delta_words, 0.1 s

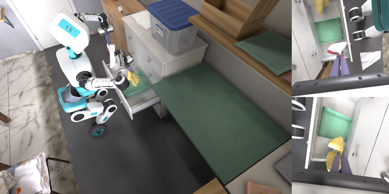R -166 1047 1044, 29 94 18, 79 -34 51, 7. L -393 948 1336, 1 100 0, -90 1 -43, 4. Base. Camera 1452, -3 81 58, 100 4 0

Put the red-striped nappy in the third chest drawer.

R left 3 away 8 tipright 1 close 2 L left 1 down 3 away 2 tipaway 0 close 4 B500500500
